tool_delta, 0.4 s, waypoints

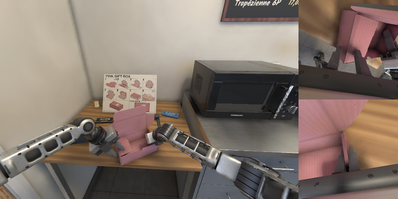R 6 498 513, -31 72 62, 90 0 44, 6. L -141 460 387, 44 87 22, 78 -49 38, 32. Base. Camera 522, 0 45 89, 100 0 0

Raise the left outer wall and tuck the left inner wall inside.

R499497501501499500494 L499492513534500499485 B500500500
